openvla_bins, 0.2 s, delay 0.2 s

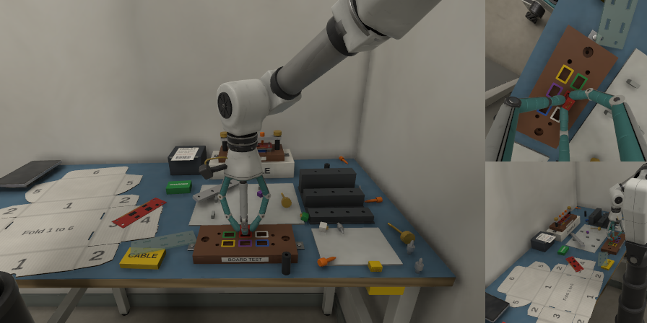R 6 154 624, 3 90 42, 2 -43 90, 13, tips 0 -8 196, 15 4 198, -15 4 198. Base. Camera 435, -4 -91 -41

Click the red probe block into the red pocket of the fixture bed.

128 130 129 128 128 128 0 128 128 128 128 128 128 128 128 128 128 128 128
